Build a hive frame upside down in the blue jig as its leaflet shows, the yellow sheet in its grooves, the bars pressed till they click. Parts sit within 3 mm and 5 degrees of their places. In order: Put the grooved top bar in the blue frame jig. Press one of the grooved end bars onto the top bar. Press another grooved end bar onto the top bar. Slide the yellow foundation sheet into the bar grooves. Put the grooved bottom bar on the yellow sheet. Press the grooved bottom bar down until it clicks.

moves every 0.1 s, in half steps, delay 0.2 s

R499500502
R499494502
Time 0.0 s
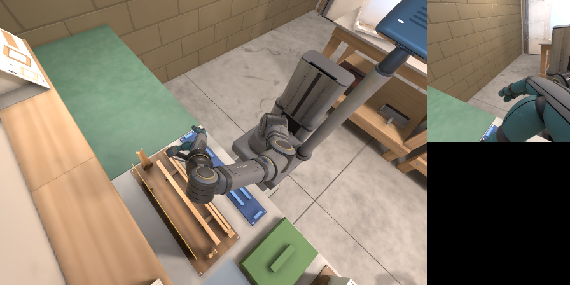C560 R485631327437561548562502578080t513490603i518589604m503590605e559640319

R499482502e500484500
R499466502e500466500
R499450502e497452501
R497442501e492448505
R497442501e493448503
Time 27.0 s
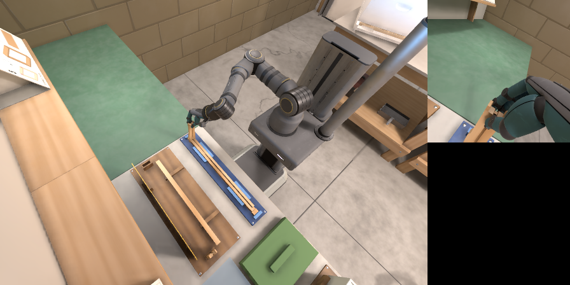C560 R486687379471594482438496578002t514531604i521547605m506547605e552646438

R498526499
R498500499t507543468m498477485
hold
hold
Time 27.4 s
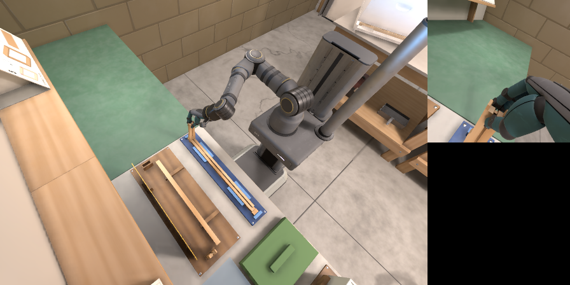C560 R486687379471594482438496578002t514531604i521547605m506546605e552646438

R498502499
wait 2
Rt504533481i496483492m499483490
Rt501511496i499495498m500495497
Rt500499500i501500500m500501500
Rt501499500i501501500m500501500
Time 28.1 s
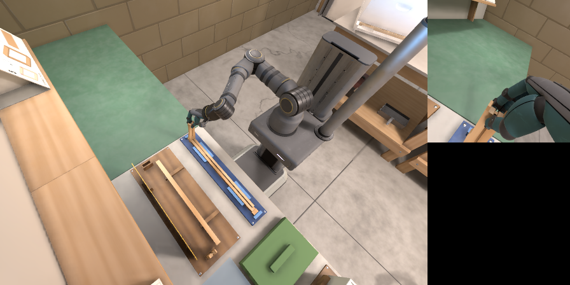C560 R485687379472594482438496578003t513531604i519547605m505547605e552646438

Rt500499500i500502500m500502500
Rt500499500i500502500m500502500
Rt500494500i500506500m500506500
Rt500488500i500511500m500511500
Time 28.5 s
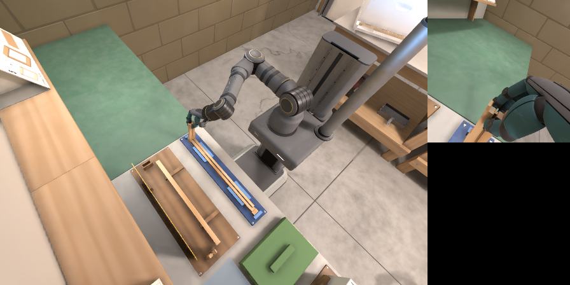C560 R485687379472594482438497578009t513528604i520550605m505549605e552646438

Rt500490500i500509500m500509500
Rt499495500
hold
Ri499500500
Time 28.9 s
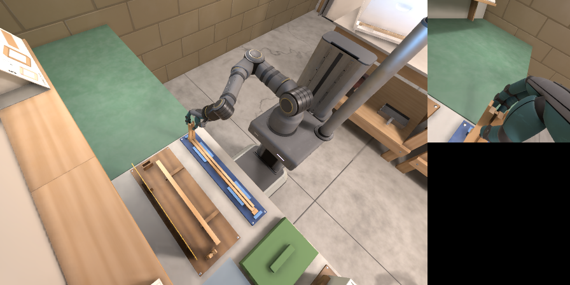C560 R485687379472594482438497578028t513518604i521560605m505559605e552646438

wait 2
R501488498
R501474498
R500448496500498500500
R501430487503492502500e498478496
R508434458507470507500
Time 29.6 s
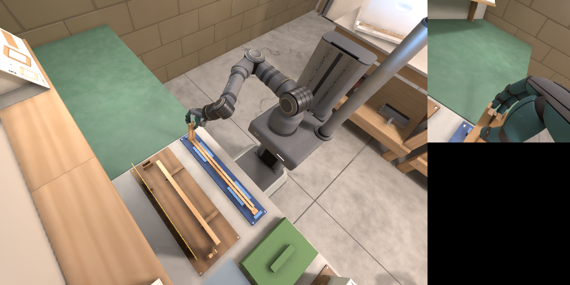C560 R486684378472594482438497578028t512519604i520559605m505560605e552644438

R517450425514448511500
R521468404519432515500
R522476398521428516500e489484488
R523482396519426515500e487492487
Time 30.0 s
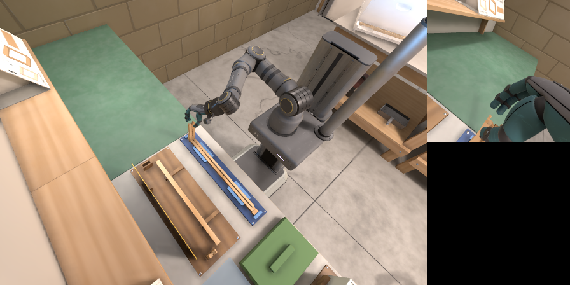C560 R488673369471594481423489562028t512519604i520559605m505560605e551639436

R523484396519426515500e485494486
R523486396519426515500e485492486
R523486396520424517500e485492483
R523488396520424517500e481496478
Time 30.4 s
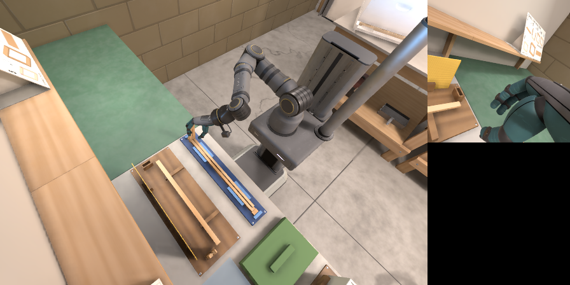C560 R492670350471594480405475518028t512519604i520559605m505560605e548637433

R522490398520426517500
R522492398519426515500
R522494398521426516500
R523494396520426517500
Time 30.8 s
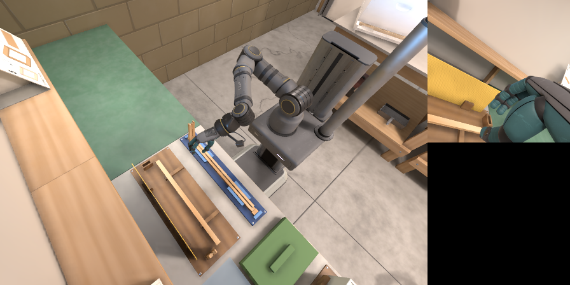C560 R496667331471593479411466469028t512519604i520559605m505560605e544636428

R522498395520426517500
R521500397520426517500e467492444
R521502397520426517500
R521504397520426517500
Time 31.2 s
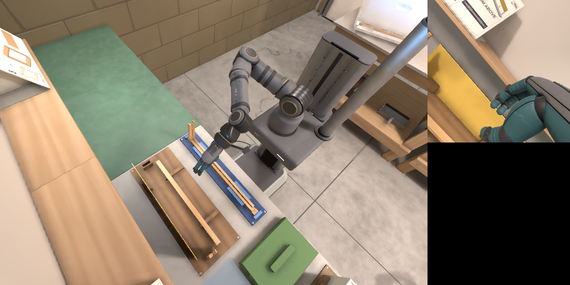C560 R501667312471593479440465428028t512519604i520559605m505560605e538632419

R521506397520426517500
R520508399520426520500e467514407
R520508399520428520500e466536400
R521510397520428520500e472544385
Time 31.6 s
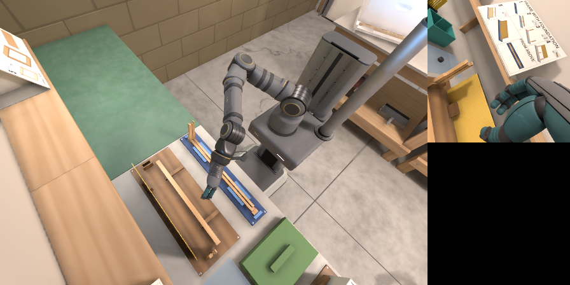C560 R505667293471593478484473405028t512519604i520559605m505560605e532632404

R522512398520426520500e482546375
R521512397520426520500e498538361
R521516397519430519500e516530352
R516524404515444514500e531524358
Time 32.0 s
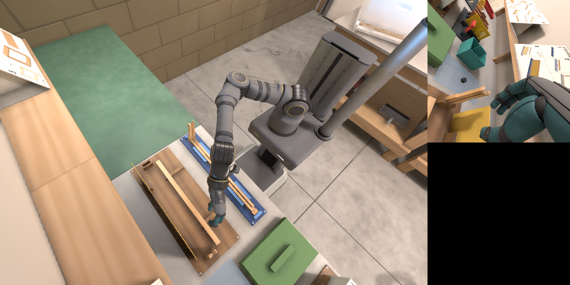C560 R508669274470592477532487406028t512519604i520559605m505560605e528640381

R511532417510460511500
R503530440505478508500
R498524463
R496512483501498503500
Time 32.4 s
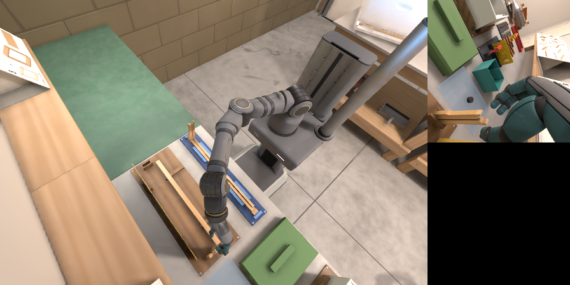C560 R511674256471592475563499422028t512519604i520559605m505560605e535643357

hold
hold
hold
hold
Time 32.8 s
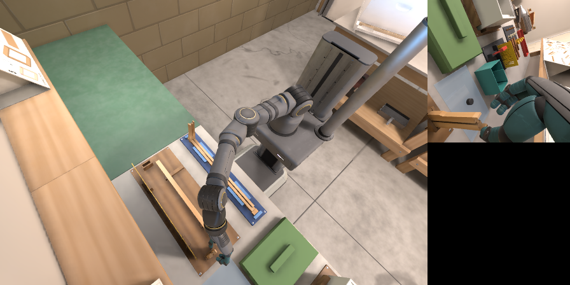C560 R511677253470592475565500424028t512519604i520559605m505560605e536644354

hold
R499498502
hold
R499498502
R499498502
hold
R499498502
hold
R499502502
R500506500
R499518497498500499500
